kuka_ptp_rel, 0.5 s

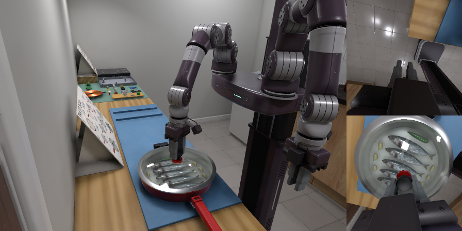R joints -40 57 22 60 0 41 97, 441 136 122, 0 -1 -100, -84 -55 0, 38. L joints 60 10 53 97 0 19 -60, 216 458 172, 0 0 -100, 1 -100 0, 15. Torso joints 870. Base. Camera 721 796 577, -34 -86 -39, -93 36 2

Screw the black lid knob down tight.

R: PTP_REL {A1 0.16, A2 0.84, A3 0.02, A4 -0.59, A5 0.59, A6 -0.47, A7 33.36}
R: GRIP(30.4)
L: PTP_REL {A1 -0.08, A2 0.09, A3 -0.04, A4 -0.10, A5 -0.06, A6 0.07, A7 0.15}
